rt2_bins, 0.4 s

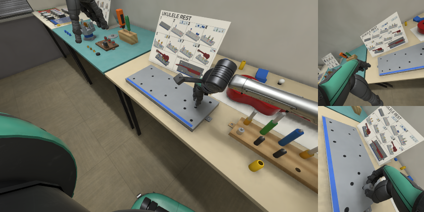R 527 62 68, -1 0 -100, 95 31 -1, 13, tips 16 31 124, 24 58 125, 6 59 125, -10 43 56, -22 42 51. L 448 419 325, 0 -1 -100, -100 0 0, 96, tips 15 12 123, 21 -106 124, 4 -106 125, -13 -107 122, -28 -104 102. Base. Head 25 42. Camera 132 35 464, 58 31 -75, 41 -91 -5

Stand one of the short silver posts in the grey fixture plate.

0 131 129 125 123 129 128 255 128 128 128 128 128 128 128 128 128 128 128 128 128 128 128 128 128 128 128 128 128 0 128 128 128 128 128 128 128 128 128 128 128 128 128 128 128 128 128 128 128 128
